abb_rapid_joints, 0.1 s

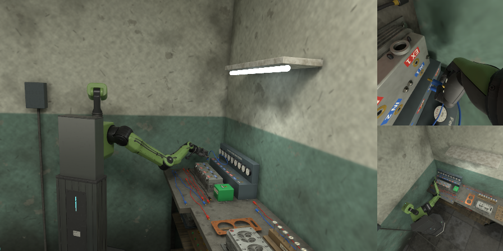R joints 32 44 69 -47 -40, 610 -649 940, 10 -91 -40, 99 14 -9, 1, tips 18 35 106, 19 56 108, 7 45 62, -10 43 56. Torso joints 636. Base. Camera -1309 -890 1513, 96 21 -16, 22 -97 5
MoveAbsJ [31.8,43.7,69.3,-47.3,-40.0], vmax, fine, tool0;
g_MoveTo 0.9;
Set_thumb [18.0,34.9,106.1];
Set_index [18.7,56.5,108.0];
Set_middle [6.6,45.0,62.2];
Set_ring [-10.0,43.1,55.7];
Set_torso [636.0];
Set_base [0.0,0.0,0.0];

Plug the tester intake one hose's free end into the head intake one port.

MoveAbsJ [31.5,42.7,67.0,-43.4,-40.0], vmax, fine, tool0;
g_MoveTo 0.0;
Set_thumb [21.0,56.9,93.1];
Set_index [24.7,32.5,85.0];
Set_middle [6.7,44.2,62.8];
Set_ring [-10.0,42.7,56.1];
Set_base [0.1,0.0,0.0];
